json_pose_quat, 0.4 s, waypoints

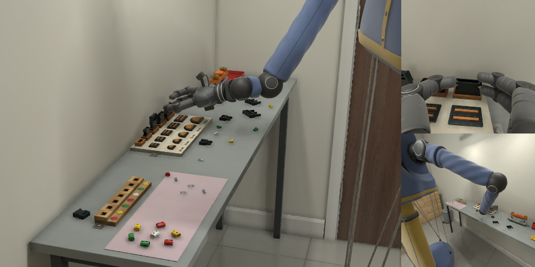R 621 -719 63, 90 -33 -29, -33 -94 3, 43, tips 0 -35 160, 15 26 158, -15 35 161. Base. Camera 647 1337 722, -6 -93 -35, -100 6 1
{"arm": {"position": [0.621, -0.719, 0.063], "rotation": [0.113, 0.794, -0.126, 0.584], "gripper": 0.043, "thumb": [0.000, -0.035, 0.160], "index": [0.015, 0.026, 0.158], "middle": [-0.015, 0.035, 0.161]}, "base": [0.000, 0.000, 0.000]}

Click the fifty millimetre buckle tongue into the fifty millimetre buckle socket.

{"arm": {"position": [0.602, -0.712, 0.073], "rotation": [0.114, 0.794, -0.126, 0.584], "gripper": 0.056, "thumb": [0.000, -0.039, 0.165], "index": [0.015, 0.038, 0.166], "middle": [-0.015, 0.040, 0.167]}, "base": [0.000, 0.000, 0.001]}
